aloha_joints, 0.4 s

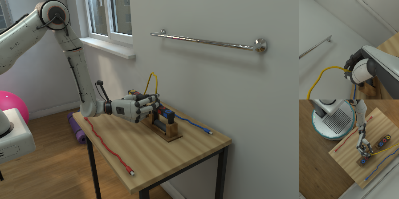R joints -3 52 121 79 -104 119, 693 -143 157, 99 -12 3, -12 -99 -1, 8, tips 21 51 176, 34 79 178, 8 82 178, -14 61 79, -31 59 72. Torso joints 477. Base. Camera 113 -888 550, 55 74 -39, 79 -61 -4
[-0.049, 0.903, 2.108, 1.382, -1.815, 2.071, 0.06, 0.021, 0.051, 0.176, 0.034, 0.079, 0.178, 0.008, 0.082, 0.178, -0.014, 0.061, 0.079, -0.031, 0.059, 0.072, 0.477, 0.000, 0.000, 0.000]

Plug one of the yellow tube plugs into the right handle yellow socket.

[-0.048, 0.923, 2.097, 1.384, -1.822, 2.083, 0.00, 0.025, 0.083, 0.163, 0.030, 0.063, 0.172, 0.007, 0.065, 0.170, -0.014, 0.062, 0.079, -0.031, 0.059, 0.072, 0.477, 0.000, 0.000, 0.000]
